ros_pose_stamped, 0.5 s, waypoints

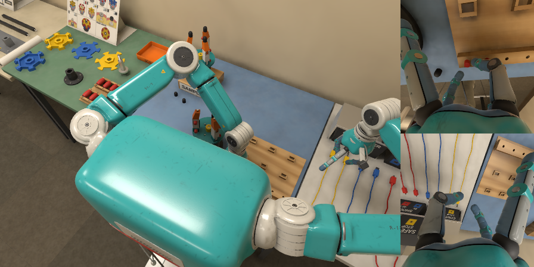R 375 -386 225, 0 1 -100, 56 83 1, 24, tips 0 -18 123, 96 0 108, 0 19 124, -96 0 108. L 275 -69 52, -1 0 -100, 58 -82 -1, 24, tips 0 19 123, 97 0 108, 0 -18 123, -94 0 110. Base. Camera -176 -183 932, 50 28 -82, 46 -89 -2
right_pose: {position: {x: 0.3751, y: -0.3862, z: 0.2248}, orientation: {x: 0.293, y: 0.956, z: 0.004, w: 0.000}}
right_gripper: {position: 0.0240}
right_thumb: {thumb_x: 0.0000, thumb_y: -0.0184, thumb_z: 0.1230}
right_index: {index_x: 0.0964, index_y: 0.0000, index_z: 0.1084}
right_middle: {middle_x: 0.0000, middle_y: 0.0190, middle_z: 0.1236}
right_ring: {ring_x: -0.0964, ring_y: 0.0000, ring_z: 0.1083}
left_pose: {position: {x: 0.2749, y: -0.0693, z: 0.0522}, orientation: {x: -0.953, y: -0.303, z: 0.004, w: 0.003}}
left_gripper: {position: 0.0242}
left_thumb: {thumb_x: 0.0000, thumb_y: 0.0191, thumb_z: 0.1233}
left_index: {index_x: 0.0966, index_y: 0.0000, index_z: 0.1082}
left_middle: {middle_x: 0.0000, middle_y: -0.0185, middle_z: 0.1233}
left_ring: {ring_x: -0.0945, ring_y: 0.0000, ring_z: 0.1101}
base: {forward: 0.0000, left: 0.0000, turn_left: 0.000}

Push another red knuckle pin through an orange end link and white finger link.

right_pose: {position: {x: 0.3750, y: -0.3862, z: 0.2249}, orientation: {x: 0.293, y: 0.956, z: 0.005, w: 0.000}}
right_gripper: {position: 0.0245}
right_thumb: {thumb_x: 0.0000, thumb_y: -0.0188, thumb_z: 0.1230}
right_index: {index_x: 0.0964, index_y: 0.0000, index_z: 0.1085}
right_middle: {middle_x: 0.0000, middle_y: 0.0191, middle_z: 0.1236}
right_ring: {ring_x: -0.0963, ring_y: 0.0000, ring_z: 0.1084}
left_pose: {position: {x: 0.2749, y: -0.0695, z: 0.0378}, orientation: {x: -0.953, y: -0.303, z: 0.003, w: 0.002}}
left_gripper: {position: 0.0090}
left_thumb: {thumb_x: 0.0000, thumb_y: 0.0107, thumb_z: 0.1234}
left_index: {index_x: 0.0967, index_y: 0.0000, index_z: 0.1084}
left_middle: {middle_x: 0.0000, middle_y: -0.0098, middle_z: 0.1235}
left_ring: {ring_x: -0.0965, ring_y: 0.0000, ring_z: 0.1082}
